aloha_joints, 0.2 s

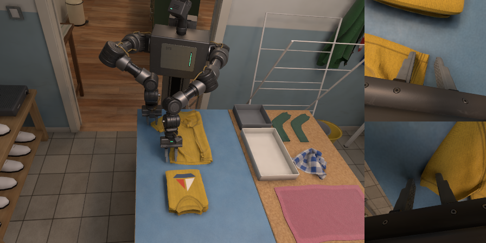R joints 108 13 -120 111 -57 8 -5, 468 -103 840, -1 5 -100, -18 98 5, 38. L joints 96 -10 -121 50 -62 -2 -15, 720 35 840, 46 11 -88, 19 -98 -2, 36. Torso joints 650. Base. Camera 1542 33 1889, -73 3 -68, -7 99 11
[1.680, -0.176, -2.118, 0.874, -1.080, -0.041, -0.255, 0.32, 1.886, 0.230, -2.102, 1.934, -0.994, 0.135, -0.088, 0.35, 0.650, 0.000, 0.000, 0.000]

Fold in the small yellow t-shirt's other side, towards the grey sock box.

[1.675, -0.178, -2.121, 0.865, -1.077, -0.039, -0.260, 0.32, 1.881, 0.228, -2.103, 1.934, -0.993, 0.131, -0.087, 0.35, 0.650, 0.000, 0.000, 0.000]
